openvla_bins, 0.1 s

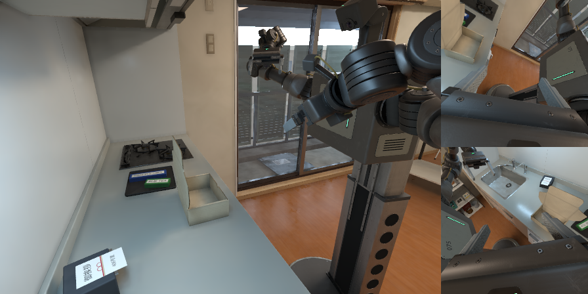R 179 -309 876, -19 84 -51, -96 -6 27, 110. L 217 -74 531, -6 17 98, 89 -43 12, 110. Base. Camera 557, -3 -94 -35

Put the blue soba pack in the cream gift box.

128 128 128 128 128 128 255 128 128 128 128 128 128 255 134 128 122
